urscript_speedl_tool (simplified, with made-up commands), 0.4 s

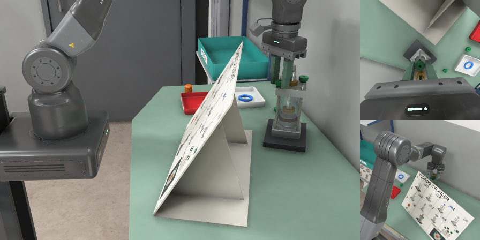R 253 353 950, 0 100 0, -51 0 86, 28. Base. Camera 531, -1 44 90, 100 2 0

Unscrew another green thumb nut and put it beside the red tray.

speedl(in_tool([-0.001, 0.002, -0.002, 0.01, 0.00, 2.24]), a=5)
rq_move(190)
set_base([0.000, 0.000, 0.000])
